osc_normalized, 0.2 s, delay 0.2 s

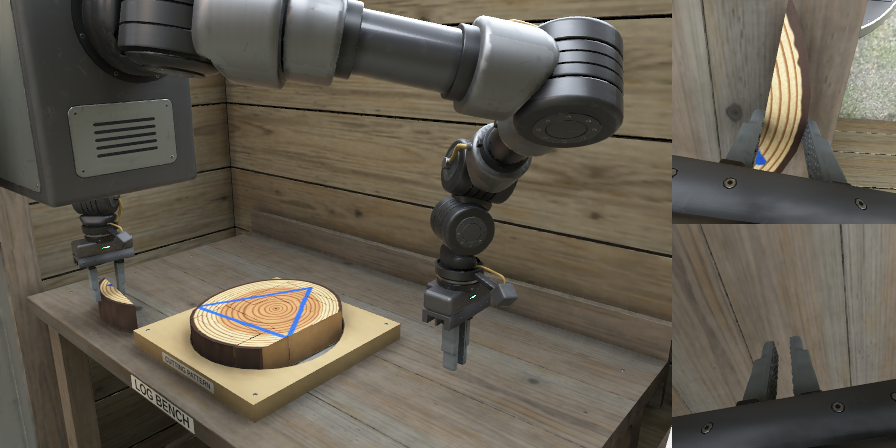R 429 -362 109, 0 0 -100, -100 1 0, 14. L 250 369 68, 0 0 -100, -99 16 0, 39. Base. Camera -260 -764 556, 70 65 -29, 68 -74 -1

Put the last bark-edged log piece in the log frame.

[0.000, 0.000, 0.000, 0.000, 0.000, 0.000, 0.74, 0.075, -0.237, 0.202, 0.009, -0.002, 0.225, 0.47, 0.000, 0.000, 0.000]
